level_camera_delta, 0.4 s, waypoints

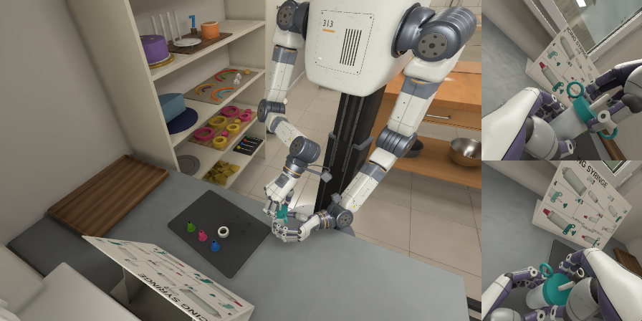R 87 652 516, -3 100 0, -80 -2 -60, 45, tips 12 14 124, 24 74 125, 6 74 126, -10 42 56, -22 41 51. L 87 707 517, -93 0 37, 37 3 93, 36, tips 15 -20 124, 21 -71 125, 4 -71 125, -12 -72 121, -27 -69 109. Camera 787, -4 64 77, 100 6 0

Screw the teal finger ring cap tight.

R501500501500526500486t507527495i498486497m500485495r500501500l500501500 L499500500500500500485t500468490i499517495m500508497r501506498l500501500
